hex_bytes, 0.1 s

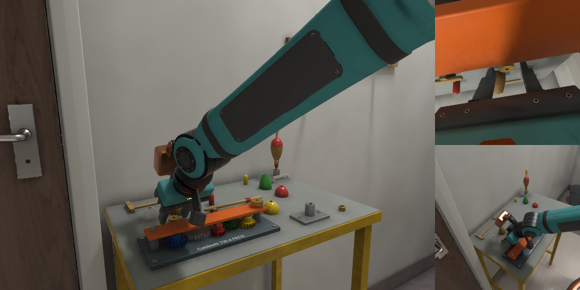R -106 269 607, -35 77 53, -83 0 -56, 45. Camera 289, 0 17 98, 100 2 0

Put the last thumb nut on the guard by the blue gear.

807801801800800800F4B
